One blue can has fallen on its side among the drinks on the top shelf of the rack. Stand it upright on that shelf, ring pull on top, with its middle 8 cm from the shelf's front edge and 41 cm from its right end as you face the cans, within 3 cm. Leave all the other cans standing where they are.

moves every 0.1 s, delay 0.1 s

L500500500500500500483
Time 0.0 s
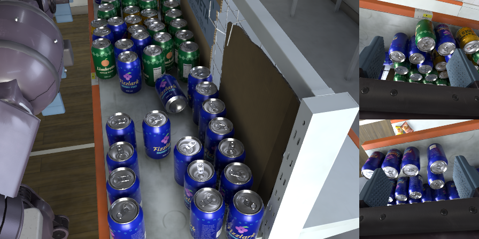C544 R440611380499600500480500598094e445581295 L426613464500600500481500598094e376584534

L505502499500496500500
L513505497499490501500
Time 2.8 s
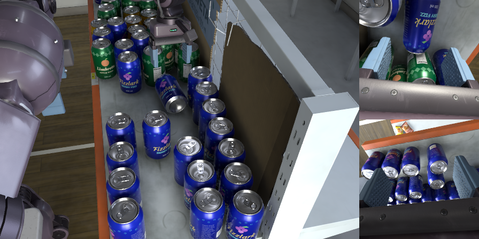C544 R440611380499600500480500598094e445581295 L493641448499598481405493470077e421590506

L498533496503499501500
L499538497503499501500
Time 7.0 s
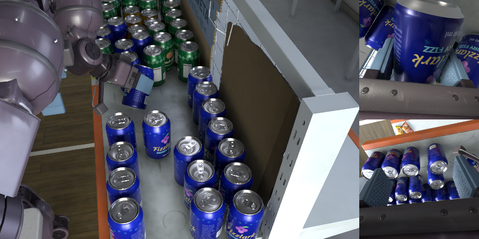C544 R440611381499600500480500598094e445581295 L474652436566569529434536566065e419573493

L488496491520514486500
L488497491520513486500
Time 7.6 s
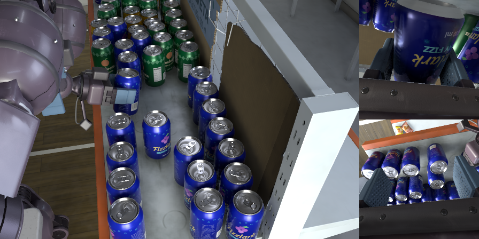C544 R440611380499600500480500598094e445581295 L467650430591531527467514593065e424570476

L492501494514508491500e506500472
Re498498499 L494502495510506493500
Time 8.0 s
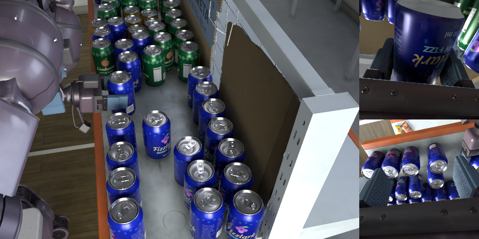C544 R439610380499600500480500598094e444580295 L463650428597514521479501598065e426570465

hold
L500499500
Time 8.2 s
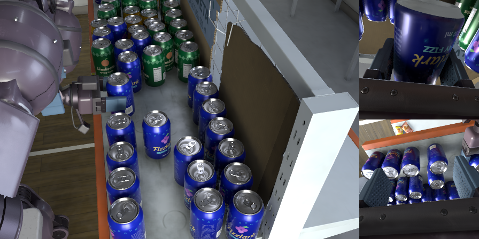C544 R440611380499600500480500598094e445581295 L464651428597515520479500598065e427571464

hold
L499502500
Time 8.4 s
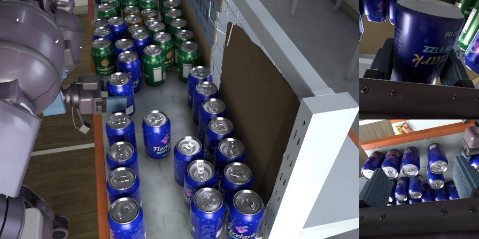C544 R440611380499600500480500598094e445581295 L463651428597514520479500598065e427571464

L501510500
L501513500
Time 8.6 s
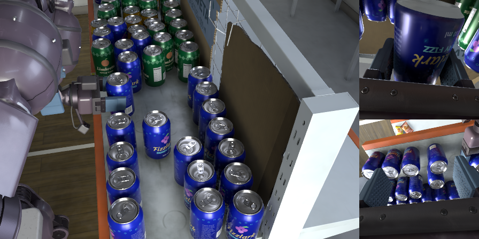C544 R439611380499600500480500598094e445580295 L463651428597514520479500598065e427571464

L500510500
L499506500500500499500
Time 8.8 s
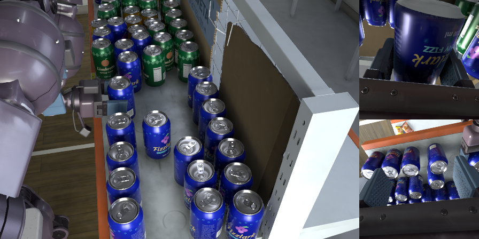C544 R440611381499600500480500598094e445581295 L463655428597515521479500598065e429573463

L499504500
L500503500
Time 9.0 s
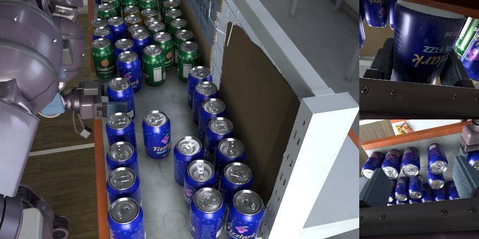C544 R440611381499600500480500598094e445581295 L463656428597514521479500598065e430574462

hold
hold
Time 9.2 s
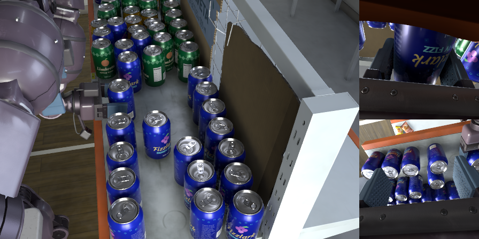C544 R440611380499600500480500598094e445581295 L463656428597514521479500598065e431575462

hold
L500500500500500500525
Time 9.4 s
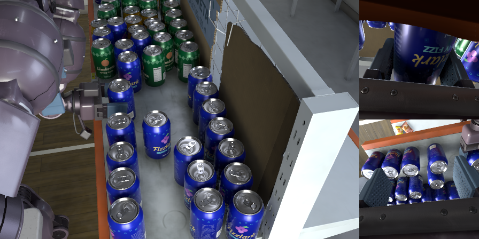C544 R440611381499600500480500598094e445581295 L463656428597514521479500598065e431575462

hold
hold
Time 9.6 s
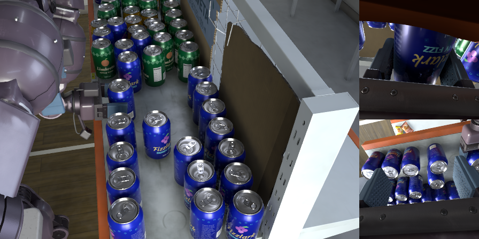C544 R440611380499600500480500598094e445581295 L463656428597514521479500598065e431575462

hold
hold
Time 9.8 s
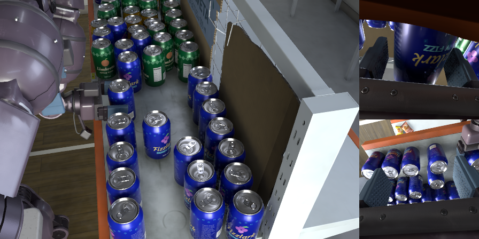C544 R440611380499600500480500598094e445581295 L463656428597514521479500598090e431575462

hold
L495498498500499501500
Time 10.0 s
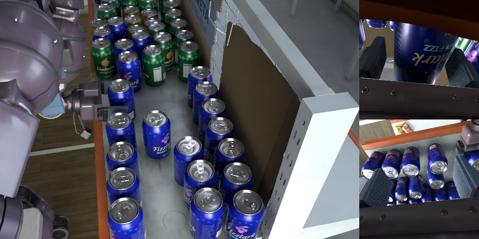C544 R440611380499600500480500598094e445581295 L463656428597514521479500598090e431575462

L486493495499496502500
L478487493498492503500
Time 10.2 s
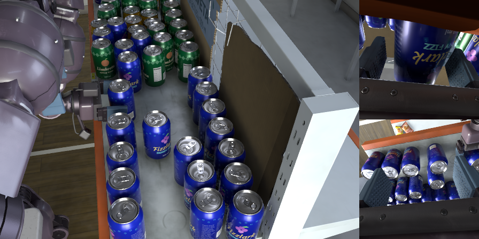C544 R440611381499600500480500598094e445581295 L462656428597515522478500598090e431575462

L474481492498488505500e488481485
Re500499500 L474477493497485506500e482472481
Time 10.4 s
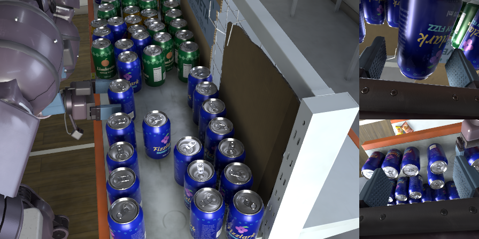C544 R440611380499600500480500598094e445581295 L457653426595518527472501596090e430574461

L474474495497483506500e480473486
L473476499496482507500e480476493
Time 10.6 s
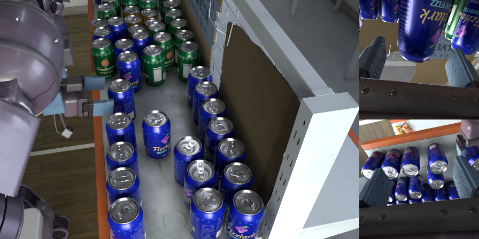C544 R440611380499600500480500598094e445580295 L452648425590522537462501592090e426568457

L474478502496482507500e477474493
L476478502497483506500e477474494
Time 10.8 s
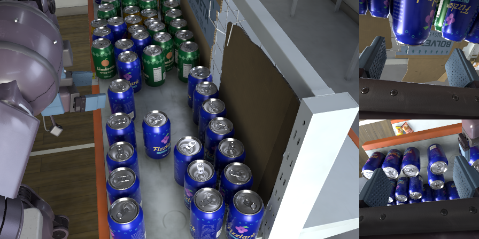C544 R440611381499600500480500598094e445581295 L447644425584528547451501587090e423564456

L476480500498485505500e482480498
L483486500498490504500
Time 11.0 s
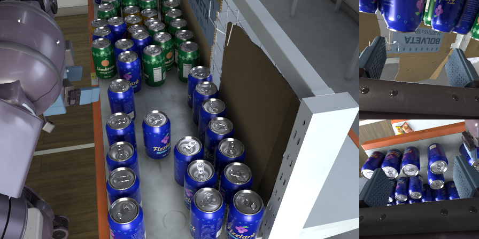C544 R440611380499600500480500598094e445581295 L442639425577531556441500581090e418558454

hold
L500499500500498501500
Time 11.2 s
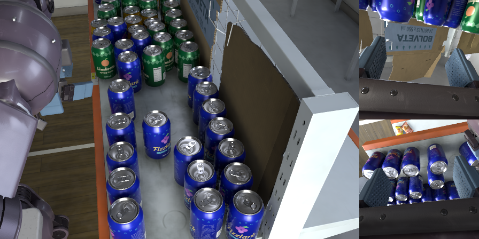C544 R439611380499600500480500598094e445581295 L439637425573534560436500577090e415556454

L500499499
hold
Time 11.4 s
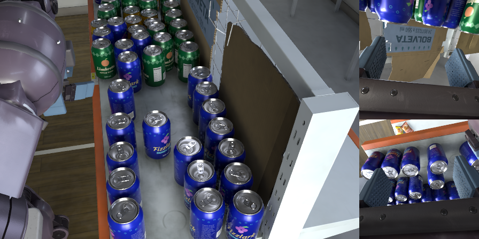C544 R440611381499600500480500598094e445581295 L439637425572534561436499577090e415556455

hold
hold
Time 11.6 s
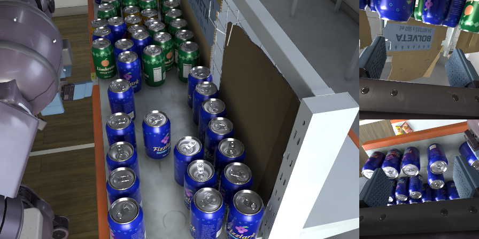C544 R439611380499600500480500598094e445581295 L439636425572534561436500576090e415556454

hold
hold
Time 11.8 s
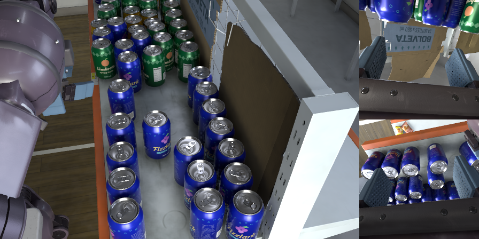C544 R440611381499600500480500598094e445581295 L439637425572534561436499576090e415556454

hold
hold
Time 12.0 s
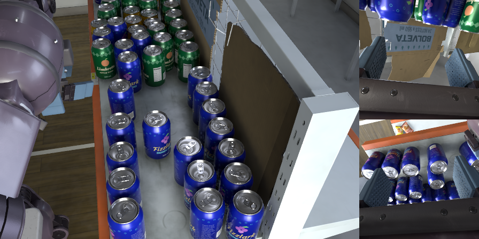C544 R440611380499600500480500598094e445581295 L439636425572534561436500576090e415556454

hold
hold
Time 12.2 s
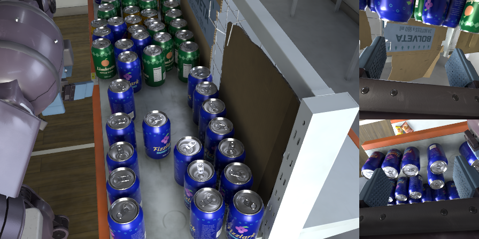C544 R440611380499600500480500598094e445581295 L439637425572534561436500576090e415556454

hold
hold
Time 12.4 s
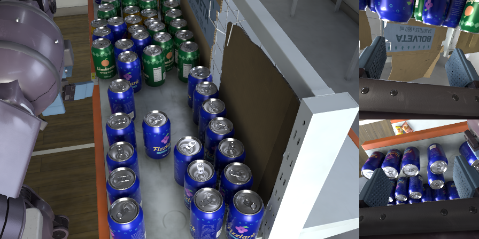C544 R440611380499600500480500598094e445581295 L439637425572534561436500576090e415556454

hold
hold
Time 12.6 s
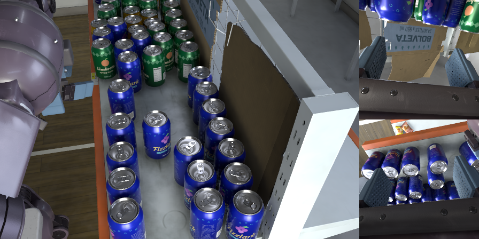C544 R440611380499600500480500598094e445581295 L439637425572534561436500576090e415556454

done
